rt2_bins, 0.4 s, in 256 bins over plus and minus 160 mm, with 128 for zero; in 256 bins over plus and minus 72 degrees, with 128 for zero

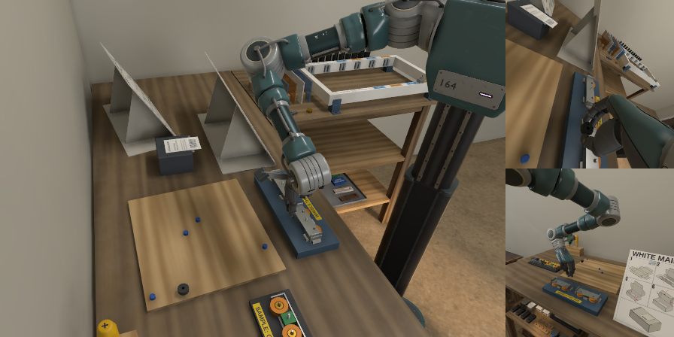R 337 -238 93, -1 0 -100, -79 -61 0, 18, tips 14 30 124, 24 63 125, 6 64 125, -10 43 56, -22 42 51. Base. Camera 968 119 754, -63 -49 -60, -64 77 4

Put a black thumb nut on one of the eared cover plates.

0 108 152 124 128 128 176 246 128 128 128 128 128 128 128 128 128 128 128 128 128 128 128 128 128 128
